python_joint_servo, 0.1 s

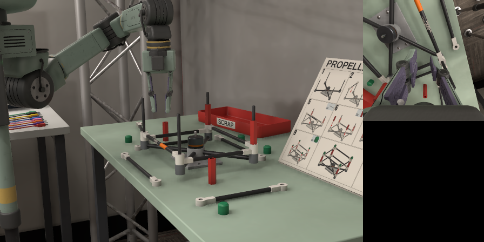R joints -21 112 70 119 -118 -96 25, 496 -267 149, 0 0 -100, -78 62 0, 24. Torso joints 578. Base. Camera -239 -1395 389, 57 80 -21, 81 -58 -3
arm.servo_j([-0.364, 1.950, 1.220, 2.073, -2.068, -1.676, 0.441])
arm.gripper.move(0.024)
torso.move(0.578)
base.move(0.000, 0.000, 0.000)

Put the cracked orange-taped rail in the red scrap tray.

arm.servo_j([-0.227, 1.942, 1.240, 2.052, -2.051, -1.667, 0.042])
